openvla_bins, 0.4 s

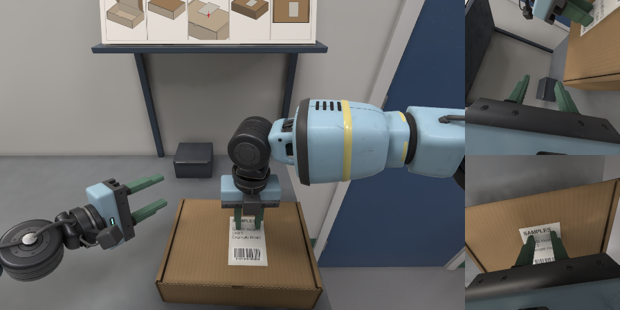R 34 149 499, 0 81 58, 100 -2 2, 31. L -156 77 479, 64 -30 71, -1 92 39, 51. Base. Head 0 36. Camera 510, 0 -81 -59

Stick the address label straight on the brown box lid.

127 131 107 130 130 131 72 128 128 128 128 128 128 118 128 128 128 128 128
